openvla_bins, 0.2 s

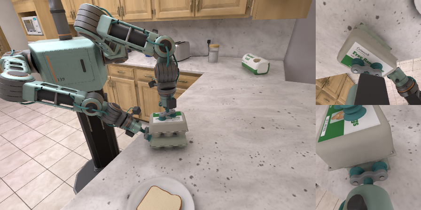R -32 130 726, 80 51 30, 2 49 -87, 40. L 39 48 684, 6 87 48, -90 25 -35, 0. Camera 517, -6 -87 -48

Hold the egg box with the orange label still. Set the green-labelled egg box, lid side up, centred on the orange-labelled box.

128 128 128 128 128 128 255 128 129 128 128 130 129 255
